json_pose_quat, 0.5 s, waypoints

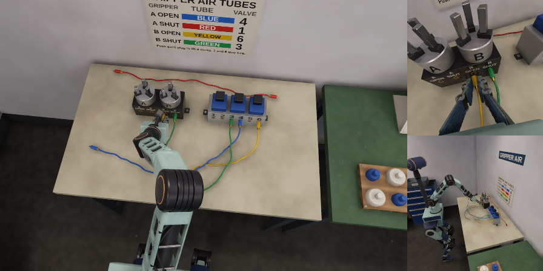R 655 86 65, 68 0 -73, 0 -100 0, 14. Base. Camera 141 -130 1186, 38 3 -92, 11 -99 1
{"arm": {"position": [0.655, 0.086, 0.065], "rotation": [0.001, 0.930, 0.002, 0.367], "gripper": 0.014}, "base": [0.000, 0.000, 0.000]}

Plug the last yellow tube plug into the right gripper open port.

{"arm": {"position": [0.672, 0.086, 0.066], "rotation": [0.000, 0.930, 0.002, 0.368], "gripper": 0.000}}
